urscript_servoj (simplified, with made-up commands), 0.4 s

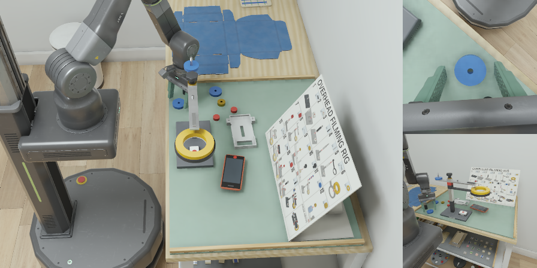R joints -36 52 109 -3 31 -6, 375 142 36, -14 -14 -98, -71 71 0, 68. Torso joints 483. Base. Camera 411 -1125 1285, 2 66 -75, 100 -4 -1
servoj([-0.6330, 0.8993, 1.9057, -0.0601, 0.5382, -0.0991])
rq_move(98)
set_torso([0.483])
set_base([0.000, 0.000, 0.0000])

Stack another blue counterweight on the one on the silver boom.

servoj([-0.6342, 0.9291, 1.9050, -0.0649, 0.5022, -0.0929])
set_base([0.000, 0.000, -0.0001])
